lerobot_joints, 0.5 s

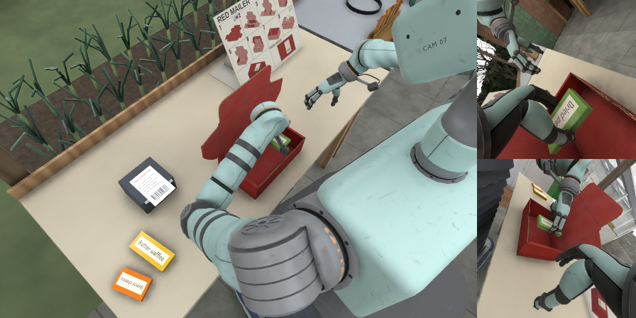R joints 22 77 -34 116 108 -55 -21, 381 -274 142, 1 2 -100, 42 91 2, 70, tips 13 -2 104, 18 81 106, 3 81 105. L joints 39 12 -52 104 55 -87 17, 382 -86 112, 21 6 -98, -24 97 1, 47, tips 13 -8 105, 18 -67 105, 3 -68 105. Torso joints 306. Base. Camera 3 333 829, 43 -32 -84, -57 -82 3
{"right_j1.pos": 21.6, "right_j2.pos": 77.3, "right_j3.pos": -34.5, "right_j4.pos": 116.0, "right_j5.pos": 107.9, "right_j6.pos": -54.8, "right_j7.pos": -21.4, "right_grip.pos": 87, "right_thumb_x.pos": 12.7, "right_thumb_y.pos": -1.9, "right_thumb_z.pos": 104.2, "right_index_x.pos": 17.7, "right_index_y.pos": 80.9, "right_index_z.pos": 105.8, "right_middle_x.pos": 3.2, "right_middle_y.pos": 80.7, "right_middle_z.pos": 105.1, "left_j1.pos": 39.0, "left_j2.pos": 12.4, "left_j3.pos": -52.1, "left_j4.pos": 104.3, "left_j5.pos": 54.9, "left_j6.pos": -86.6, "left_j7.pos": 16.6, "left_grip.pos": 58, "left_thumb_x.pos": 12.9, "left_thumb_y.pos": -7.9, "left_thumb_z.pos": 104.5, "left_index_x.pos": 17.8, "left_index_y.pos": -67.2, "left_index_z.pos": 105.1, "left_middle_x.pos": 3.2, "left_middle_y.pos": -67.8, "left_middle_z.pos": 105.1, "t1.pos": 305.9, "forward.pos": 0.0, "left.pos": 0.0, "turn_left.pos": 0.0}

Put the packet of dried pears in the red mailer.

{"right_j1.pos": 21.5, "right_j2.pos": 77.3, "right_j3.pos": -34.4, "right_j4.pos": 116.0, "right_j5.pos": 108.0, "right_j6.pos": -54.8, "right_j7.pos": -21.6, "right_grip.pos": 87, "right_thumb_x.pos": 12.8, "right_thumb_y.pos": -1.8, "right_thumb_z.pos": 104.3, "right_index_x.pos": 17.6, "right_index_y.pos": 81.2, "right_index_z.pos": 105.6, "right_middle_x.pos": 3.2, "right_middle_y.pos": 80.9, "right_middle_z.pos": 105.1, "left_j1.pos": 36.9, "left_j2.pos": 12.6, "left_j3.pos": -57.8, "left_j4.pos": 91.2, "left_j5.pos": 46.7, "left_j6.pos": -67.1, "left_j7.pos": 7.2, "left_grip.pos": 40, "left_thumb_x.pos": 13.0, "left_thumb_y.pos": -20.5, "left_thumb_z.pos": 103.6, "left_index_x.pos": 17.5, "left_index_y.pos": -58.3, "left_index_z.pos": 104.1, "left_middle_x.pos": 3.3, "left_middle_y.pos": -64.0, "left_middle_z.pos": 104.4, "t1.pos": 305.9, "forward.pos": 0.1, "left.pos": 0.1, "turn_left.pos": 0.0}
